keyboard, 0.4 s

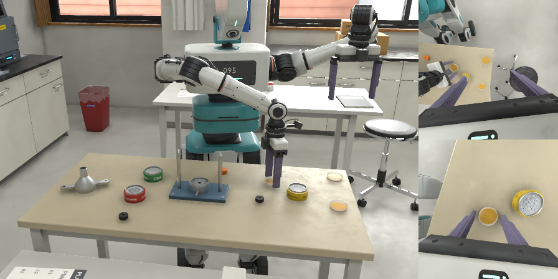R 224 673 1278, 0 100 0, 17 0 -99, 75. L 475 376 1307, 0 100 0, 100 0 8, 128. Base. Camera 693, 0 38 93, 100 0 0

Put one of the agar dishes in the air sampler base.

R> f1 x25
